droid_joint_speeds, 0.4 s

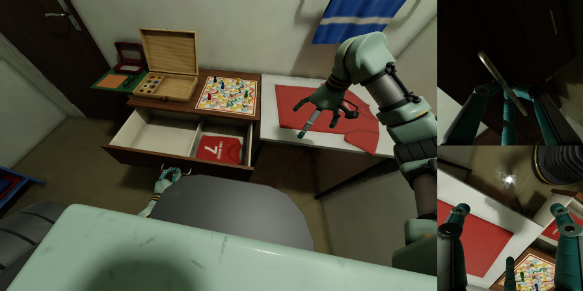R joints 72 38 -53 91 141 -155 22, 536 -259 307, 0 0 -100, 0 100 0, 142, tips 0 -82 147, 71 41 147, -71 41 147. L joints -35 12 0 121 -8 -19 29, 354 267 63, 94 1 -35, -35 0 -94, 0, tips 0 2 146, 5 -6 147, -5 -6 146. Torso joints 267. Base. Head 10 55. Camera 95 12 709, 56 10 -82, 17 -98 0

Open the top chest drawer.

[0.00, 0.00, 0.00, 0.00, 0.00, 0.00, 0.00, 0.00, 0.000, 0.000, 0.000, 0.000, 0.000, 0.000, 0.000, 0.000, 0.000, -0.07, -0.01, 0.02, 0.03, -0.02, 0.05, -0.01, 0.64, 0.000, 0.000, 0.000, 0.000, 0.000, 0.000, 0.000, 0.000, 0.000, 0.000, 0.000, 0.000, 0.000, 0.00, 0.00]
